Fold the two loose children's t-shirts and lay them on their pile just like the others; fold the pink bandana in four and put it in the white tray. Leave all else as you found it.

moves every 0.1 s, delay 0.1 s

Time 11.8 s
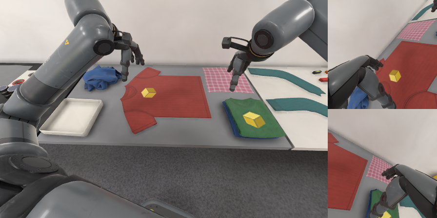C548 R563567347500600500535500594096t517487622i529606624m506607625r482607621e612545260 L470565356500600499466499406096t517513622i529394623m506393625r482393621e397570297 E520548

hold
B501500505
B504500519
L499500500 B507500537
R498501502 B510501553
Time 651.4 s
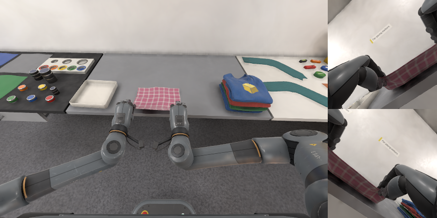C550 R512609342504561579503420561000t514541624i524548624m506551625r487548621e597582283 L464610344504560580497580440000t515459623i524451625m506451625r487452621e385589245 E500550

R501487513487500500500 L500487513487500501500
R501488515488500501500 L500488514488499500500e499490520
R501489516488501501500 L501489514488499500500
R501490515487501500500 L501490515487500501500
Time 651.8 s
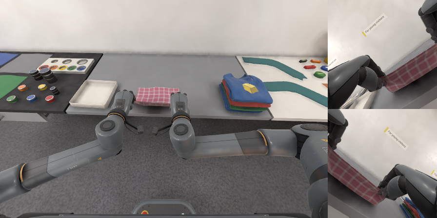C550 R512604348503575566503434575000t514542623i524548624m506551626r487548621e599577284 L464605350503575566497566425000t515458623i524450625m506451625r487452621e385586252 E500550

R501492515487500500500e500486508 L500492516487500501500i498522489
R501494516487500500500 L500494516487500500500
R501496516487500500500 L500495516487500500500
R502497516487500501500 L500496516487499501500
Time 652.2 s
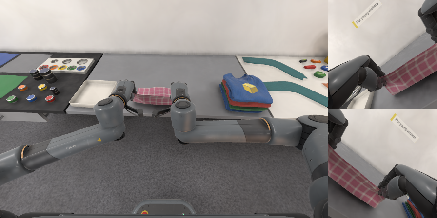C550 R512600354503586550504450586000t514542623i524548624m506551626r487548621e598572288 L464602356503586551496551414000t515458623i524450625m506451625r487452621e386581262 E500550

R502497516488500501500 L501497516487499501500t507467482
R502497516488500500500 L501497515487500500500
R501498516487500500500 L500498515487500500500
R500500516487500500500e492489510 L499499516487500501500
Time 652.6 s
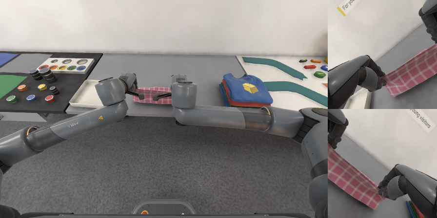C550 R513599360502594533504467594000t514542623i524548624m506551626r487548621e596568291 L465601362501595533496533406000t515457623i524450625m506451626r487452621e389577272 E500550

R501501516487500500500 L500501516487500501500
R502502516487501500500 L501502516487500500500
R502504515487501501500 L501503516487500500500
R502506515487500501500 L500505516488500501500
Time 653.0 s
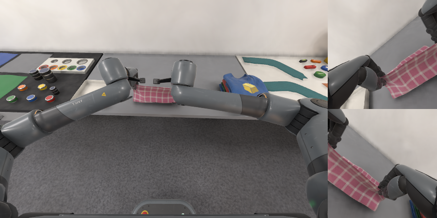C550 R513600367501599513505487599000t514543623i524548624m506552626r487548621e592564295 L465601369501599513496513401000t515457623i524450625m506450626r487452621e394574281 E500550

R502507516488500500500 L500507515488500501500
R501507515488500500500 L500507515487500501500
R501508515487500500500 L500507514487500500500
R502509514487500500500 L500509514487500500500
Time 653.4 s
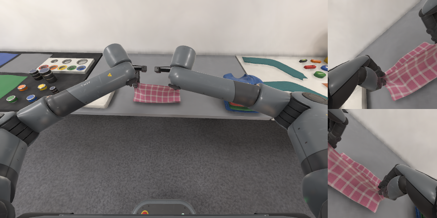C550 R513602372500600494505506600000t514543623i524548624m506552626r487548621e587563299 L465604375499600494495494400000t515456622i524450625m506450626r487452621e401571289 E500550

R502510513488500500500 L500510514488500501500
R501511513488500500500 L500511513488500501500
R502512513488500500500 L500512512488500501500
R502512512489500500500 L500511511489500501500
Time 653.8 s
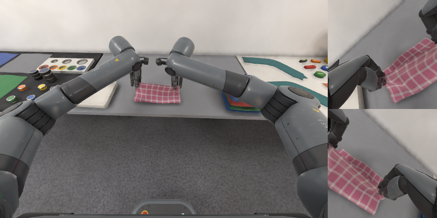C550 R513607378499597475504525597000t514543623i524549624m506552626r487548621e578561303 L465608380499597474495474403000t515456622i524449625m506450626r487452621e411568296 E500550

R501510509491500500500 L500510509491500500500
R501508506493501500500 L500507506494499500500
R501506503496501500500 L500504503496499500500
L500502501498500500500
